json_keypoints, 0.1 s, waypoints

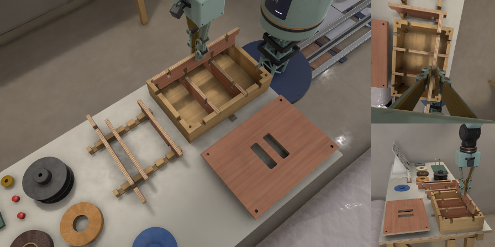R 637 116 977, 1 0 -100, 1 -100 0, 11. Camera 997 595 1659, -24 -39 -89, -81 59 -4
{"arm": {"points": [636.2, 115.9, 1096.6, 637.0, 131.5, 976.6, 637.2, 100.6, 976.6]}}

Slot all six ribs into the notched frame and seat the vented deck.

{"arm": {"points": [636.4, 115.6, 1087.3, 636.1, 125.7, 967.4, 636.2, 105.6, 967.3]}}
